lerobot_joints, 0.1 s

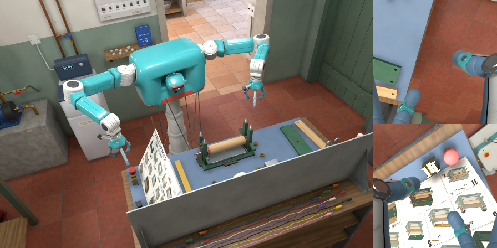R joints 82 89 -86 103 -78 79 112, 423 -446 246, -2 0 -100, -11 99 0, 46, tips 0 -29 123, 96 0 109, 0 30 123, -96 0 109. L joints 60 83 -50 115 -84 93 -77, 398 373 261, 1 0 -100, -55 -83 0, 52, tips 0 33 123, 92 0 112, 0 -33 123, -95 0 110. Torso joints 566. Base. Camera 1464 -468 1292, -69 26 -67, 42 90 -8
{"right_j1.pos": 82.3, "right_j2.pos": 89.4, "right_j3.pos": -86.2, "right_j4.pos": 102.6, "right_j5.pos": -77.6, "right_j6.pos": 79.1, "right_j7.pos": 112.0, "right_grip.pos": 36, "right_thumb_x.pos": 0.0, "right_thumb_y.pos": -29.4, "right_thumb_z.pos": 123.2, "right_index_x.pos": 95.9, "right_index_y.pos": 0.0, "right_index_z.pos": 108.9, "right_middle_x.pos": 0.0, "right_middle_y.pos": 29.7, "right_middle_z.pos": 123.3, "right_ring_x.pos": -95.9, "right_ring_y.pos": 0.0, "right_ring_z.pos": 108.9, "left_j1.pos": 59.6, "left_j2.pos": 83.0, "left_j3.pos": -50.4, "left_j4.pos": 115.1, "left_j5.pos": -84.5, "left_j6.pos": 92.7, "left_j7.pos": -77.4, "left_grip.pos": 41, "left_thumb_x.pos": 0.0, "left_thumb_y.pos": 32.8, "left_thumb_z.pos": 123.1, "left_index_x.pos": 92.2, "left_index_y.pos": 0.0, "left_index_z.pos": 112.0, "left_middle_x.pos": 0.0, "left_middle_y.pos": -32.7, "left_middle_z.pos": 123.3, "left_ring_x.pos": -95.2, "left_ring_y.pos": 0.0, "left_ring_z.pos": 109.5, "t1.pos": 565.7, "forward.pos": 0.0, "left.pos": 0.0, "turn_left.pos": 0.0}

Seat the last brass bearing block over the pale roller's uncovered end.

{"right_j1.pos": 82.3, "right_j2.pos": 89.4, "right_j3.pos": -86.2, "right_j4.pos": 102.5, "right_j5.pos": -77.6, "right_j6.pos": 79.1, "right_j7.pos": 111.9, "right_grip.pos": 37, "right_thumb_x.pos": 0.0, "right_thumb_y.pos": -29.4, "right_thumb_z.pos": 123.3, "right_index_x.pos": 96.6, "right_index_y.pos": 0.0, "right_index_z.pos": 108.5, "right_middle_x.pos": 0.0, "right_middle_y.pos": 30.0, "right_middle_z.pos": 122.7, "right_ring_x.pos": -96.6, "right_ring_y.pos": 0.0, "right_ring_z.pos": 108.5, "left_j1.pos": 59.8, "left_j2.pos": 82.6, "left_j3.pos": -50.5, "left_j4.pos": 114.7, "left_j5.pos": -84.5, "left_j6.pos": 92.9, "left_j7.pos": -77.5, "left_grip.pos": 41, "left_thumb_x.pos": 0.0, "left_thumb_y.pos": 32.8, "left_thumb_z.pos": 123.0, "left_index_x.pos": 96.1, "left_index_y.pos": 0.0, "left_index_z.pos": 108.2, "left_middle_x.pos": 0.0, "left_middle_y.pos": -33.2, "left_middle_z.pos": 123.0, "left_ring_x.pos": -96.6, "left_ring_y.pos": 0.0, "left_ring_z.pos": 108.1, "t1.pos": 565.8, "forward.pos": -0.1, "left.pos": -2.0, "turn_left.pos": 2.6}
